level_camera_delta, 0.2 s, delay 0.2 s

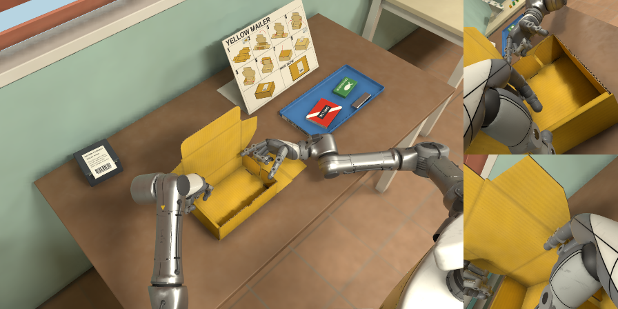R 79 1016 746, -72 9 -69, -68 6 73, 74, tips 9 -10 133, 17 112 134, 7 47 81, -11 43 72. L -100 1019 601, 6 100 6, -73 9 -68, 16, tips 16 -29 125, 17 -75 128, 7 -47 80, -11 -44 71. Base. Camera 1901, 0 79 61, 100 0 0

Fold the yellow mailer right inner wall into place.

R500500500500500500501t501500500i500500500m500500500r500500499 L500500500500500500556t493538509i499464507m500500500r500500499 B500500500
